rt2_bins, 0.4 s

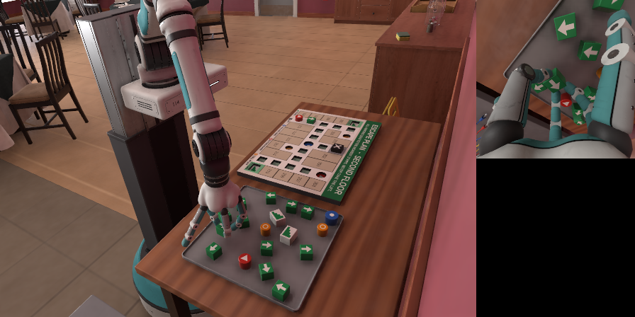R 495 -237 64, 0 0 -100, 100 -3 0, 30, tips 0 -22 146, 103 -33 137, 13 19 146, -14 20 146, -105 -34 136. Base. Camera 956 -676 689, -55 63 -55, 78 61 -9

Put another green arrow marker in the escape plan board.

0 128 144 132 128 128 128 230 128 132 126 121 130 132 127 125 127 129 126 127 129 128 129 128 128 128
